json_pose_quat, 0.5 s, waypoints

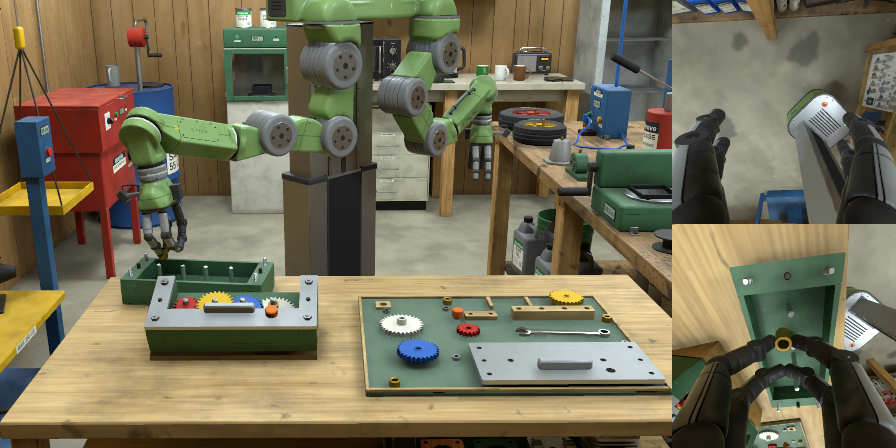R 50 -651 974, 13 9 -99, -54 84 0, 13, tips 19 -15 146, 18 14 146, -18 6 143, -18 -5 143. L 69 467 944, 0 0 -100, 66 -76 0, 126, tips 18 74 147, 18 -74 147, -18 -74 147, -18 74 147. Base. Camera 1321 -1444 1498, -67 68 -31, 71 70 0
{"right": {"position": [0.050, -0.651, 0.974], "rotation": [0.077, -0.283, 0.956, 0.024], "gripper": 0.013, "thumb": [0.019, -0.015, 0.146], "index": [0.018, 0.014, 0.146], "middle": [-0.018, 0.006, 0.143], "ring": [-0.018, -0.005, 0.143]}, "left": {"position": [0.069, 0.467, 0.944], "rotation": [0.001, -0.937, -0.350, 0.001], "gripper": 0.126, "thumb": [0.018, 0.074, 0.147], "index": [0.018, -0.074, 0.147], "middle": [-0.018, -0.074, 0.147], "ring": [-0.018, 0.074, 0.147]}, "base": [0.000, 0.000, 0.000]}

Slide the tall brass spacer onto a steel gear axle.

{"right": {"position": [0.028, -0.653, 0.968], "rotation": [0.073, -0.320, 0.944, 0.026], "gripper": 0.000, "thumb": [0.018, -0.002, 0.141], "index": [0.018, -0.004, 0.139], "middle": [-0.018, -0.003, 0.139], "ring": [-0.018, 0.004, 0.138]}}
